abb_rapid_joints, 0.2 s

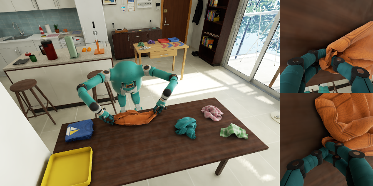R joints 109 73 -75 78 120 -73 -60, 609 -225 22, 0 46 -89, 9 89 46, 0, tips 0 -5 146, 12 6 148, -12 1 145. L joints 100 70 -58 86 -73 79 -40, 591 189 26, 0 -42 -91, 21 -89 41, 0, tips 0 10 146, 12 -6 147, -12 -4 146. Torso joints 312. Base. Camera 1541 -121 959, -81 14 -58, 21 98 -5
T_ROB_R: MoveAbsJ [108.7,73.1,-75.4,77.9,119.8,-73.1,-60.0], vmax, fine, tool0;
T_ROB_R: g_MoveTo 0.0;
T_ROB_R: Set_thumb [0.0,-4.9,145.7];
T_ROB_R: Set_index [11.5,6.0,147.7];
T_ROB_R: Set_middle [-11.5,0.7,145.4];
T_ROB_L: MoveAbsJ [99.6,69.6,-58.0,85.6,-72.9,78.9,-40.2], vmax, fine, tool0;
T_ROB_L: g_MoveTo 0.0;
T_ROB_L: Set_thumb [0.0,9.6,145.9];
T_ROB_L: Set_index [11.5,-5.7,147.2];
T_ROB_L: Set_middle [-11.5,-4.1,146.4];
Set_torso [312.3];
Set_base [0.0,0.0,0.0];

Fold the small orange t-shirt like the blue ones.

T_ROB_R: MoveAbsJ [108.7,72.8,-75.5,77.3,119.8,-73.2,-60.2], vmax, fine, tool0;
T_ROB_R: g_MoveTo 0.5;
T_ROB_R: Set_thumb [0.0,6.4,140.1];
T_ROB_R: Set_index [11.5,-5.3,142.1];
T_ROB_R: Set_middle [-11.5,-4.6,142.9];
T_ROB_L: MoveAbsJ [99.6,69.3,-58.1,85.1,-72.9,79.0,-40.4], vmax, fine, tool0;
T_ROB_L: Set_thumb [0.0,-2.4,140.3];
T_ROB_L: Set_index [11.5,4.4,142.7];
T_ROB_L: Set_middle [-11.5,3.8,142.9];
Set_base [-39.9,0.0,0.0];
